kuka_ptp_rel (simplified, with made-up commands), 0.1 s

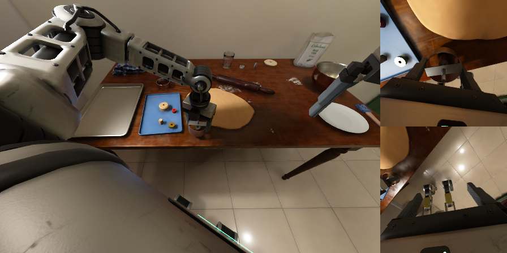R joints 116 41 -92 109 -66 98 -110, 378 -141 1054, 0 0 -100, 0 -100 0, 110. L joints 97 44 -115 110 -93 69 -113, 407 178 813, 0 0 -100, 2 -100 0, 77. Torso joints 356. Head 30 52. Camera 105 38 1223, 53 31 -78, 51 -86 0

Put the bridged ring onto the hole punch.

L: PTP_REL {A1 -0.29, A2 -0.09, A3 -0.10, A4 -0.15, A5 -0.26, A6 -0.23, A7 0.04}
L: GRIP(67.1)
